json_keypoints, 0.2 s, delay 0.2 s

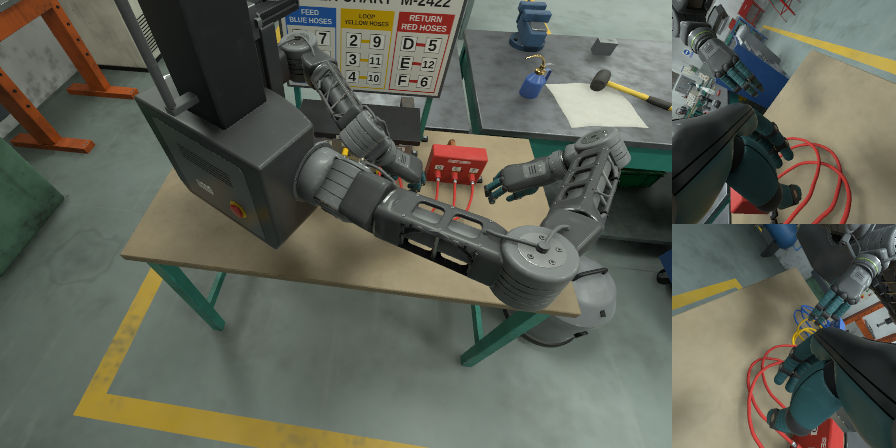R 367 -499 1022, 22 17 -96, -57 82 1, 28, tips 15 25 124, 24 69 125, 6 68 125, -10 40 66. L 250 -277 1021, 29 12 -95, -41 91 -2, 29, tips 16 -25 124, 24 -69 125, 6 -68 125, -10 -40 66. Base. Camera -304 -474 1652, 47 34 -82, 59 -81 0
{"right": {"points": [340.3, -518.8, 1137.0, 380.5, -518.8, 1021.4, 353.0, -478.9, 1021.9], "thumb": [15.1, 24.8, 124.4], "index": [24.0, 68.5, 125.5], "middle": [5.9, 68.0, 125.2], "ring": [-10.1, 40.1, 66.0]}, "left": {"points": [214.9, -290.9, 1135.3, 239.9, -254.7, 1021.1, 260.1, -299.2, 1021.8], "thumb": [15.5, -24.7, 124.4], "index": [24.0, -68.7, 125.1], "middle": [5.9, -68.2, 125.4], "ring": [-9.9, -40.4, 66.4]}, "base": [0.0, 0.0, 0.000]}

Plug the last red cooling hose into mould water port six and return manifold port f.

{"done": true}
